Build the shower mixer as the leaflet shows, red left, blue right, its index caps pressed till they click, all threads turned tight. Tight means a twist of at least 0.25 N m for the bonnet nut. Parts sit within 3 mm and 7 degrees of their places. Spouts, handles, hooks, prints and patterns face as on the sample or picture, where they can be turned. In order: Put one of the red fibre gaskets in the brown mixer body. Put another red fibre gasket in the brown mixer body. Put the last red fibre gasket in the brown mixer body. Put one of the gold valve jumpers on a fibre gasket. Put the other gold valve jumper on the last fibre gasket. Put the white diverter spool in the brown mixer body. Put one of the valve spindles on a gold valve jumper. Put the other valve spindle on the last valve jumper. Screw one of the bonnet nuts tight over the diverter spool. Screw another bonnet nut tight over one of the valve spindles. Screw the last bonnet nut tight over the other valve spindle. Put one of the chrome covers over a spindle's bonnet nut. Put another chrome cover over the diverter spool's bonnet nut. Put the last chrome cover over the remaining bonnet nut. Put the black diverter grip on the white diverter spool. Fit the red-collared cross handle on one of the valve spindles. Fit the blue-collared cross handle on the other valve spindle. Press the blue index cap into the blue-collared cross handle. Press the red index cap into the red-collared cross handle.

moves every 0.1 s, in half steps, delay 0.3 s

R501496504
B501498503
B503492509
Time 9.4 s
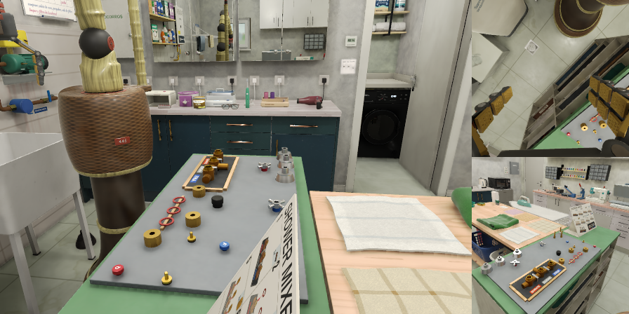C519 R350519457500600501581499559132e355389543

B507483518
B512474528
B516466538
B519458546
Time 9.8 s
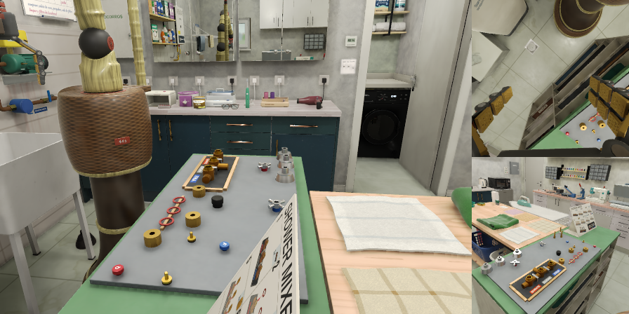C519 R351519456500600501580499560132e355389541

B522452554
B525446560
B528442565
B530438569
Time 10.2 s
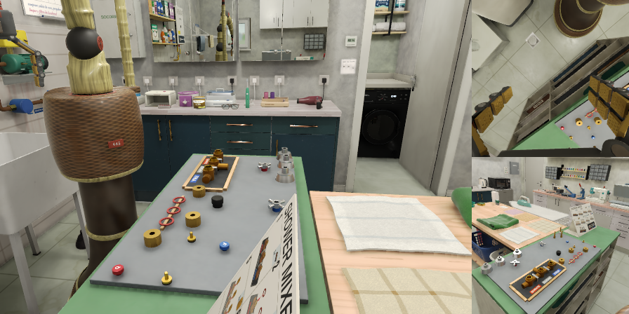C519 R359519442500600501572499569132e353389529

B532436573
B532434574
B532434574
R499496504 B532435573
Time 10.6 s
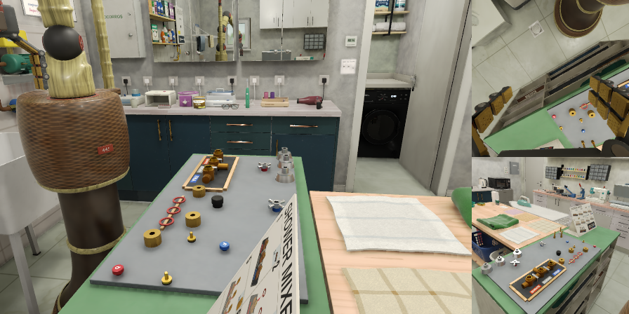C519 R374519421500600501558499581132e353389507

B531437571
B529440567
B526445562
B524450556
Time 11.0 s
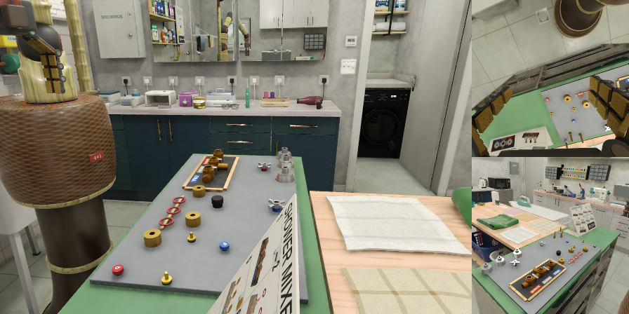C519 R397520402500600501540499592132e357389481

B520456549
B517463540
B513471532
B509480522
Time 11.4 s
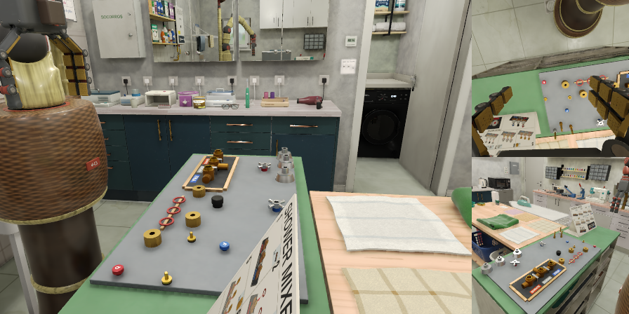C519 R418520390500600501523499597132e365389461

B505489513
hold
hold
hold
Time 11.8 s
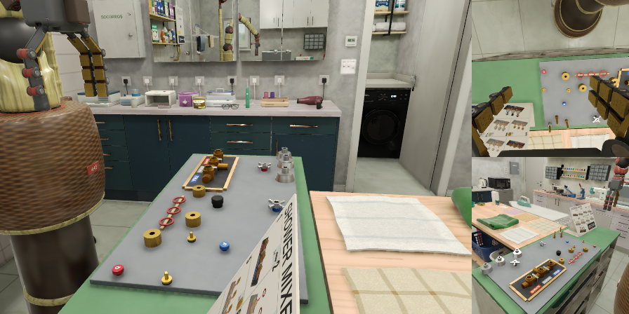C519 R428520386499600501515499599132e371388451

hold
hold
hold
hold
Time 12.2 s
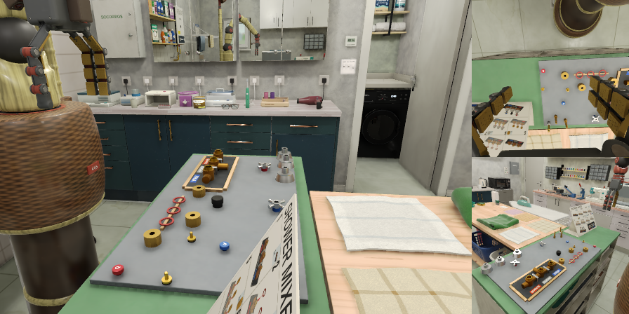C519 R429519387500600501514499599132e372389450

hold
R501502509500496500460
R504508511500490500460
R511522519500480500460
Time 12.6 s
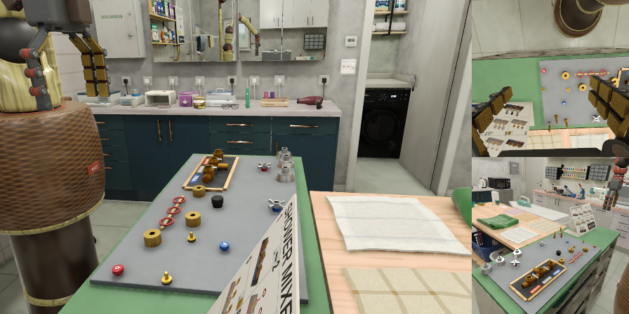C519 R429520386500600501515499599132e372389449

R518530527500470500500
R522540534499464498500
R523542535499462498460
R521544536499462498460
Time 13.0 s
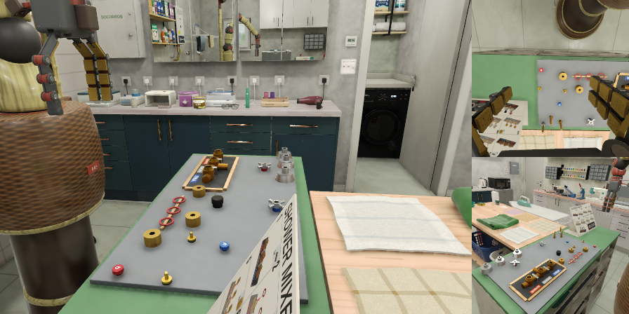C519 R431523388499600501504499600132e373389449

R525542534499460498460
R523542535500460500460
R524544537500460500460
R525544534499462498460
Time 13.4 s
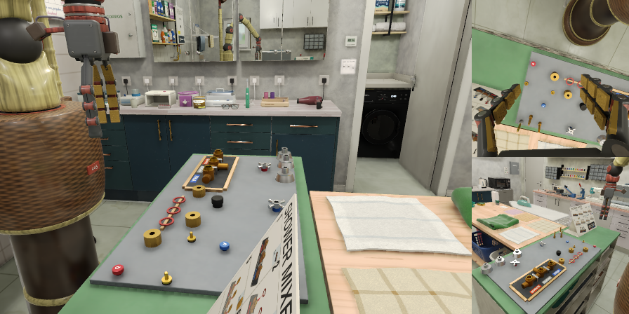C519 R436532395500600500477500597104e378392448

R525544534501462497500
R523544535502462499500
R523544535500462500500
R522546534499464498500
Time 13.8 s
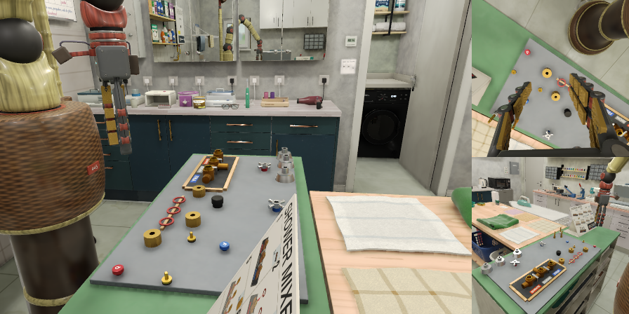C519 R441542402499600500451500587067e384395448

R521550532499464498500
R520552530499466498500
R520554530500468500500
R517560529500470500500
